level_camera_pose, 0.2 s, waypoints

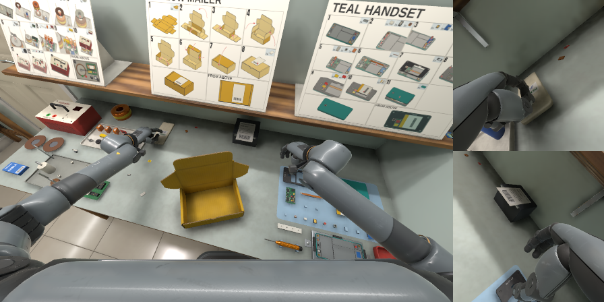R 240 558 341, 2 100 0, -16 1 99, 57, tips 17 10 123, 27 84 125, 6 84 125, -16 83 121. L -362 657 526, 6 96 26, -24 27 -93, 0, tips 35 -77 94, 30 -110 121, 6 -40 64, -13 -37 59. Base. Head 0 54. Camera 1469, 0 81 58, 100 0 0
R560639335502600500484501599057t500500500i500500500m500500500r500500500 L410664381506596526476527407000t500500500i500500500m500500500r500500500 B500500500 E500500

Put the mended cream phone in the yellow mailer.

R560639335502600500485501599057 L410665381t500499500r500500501
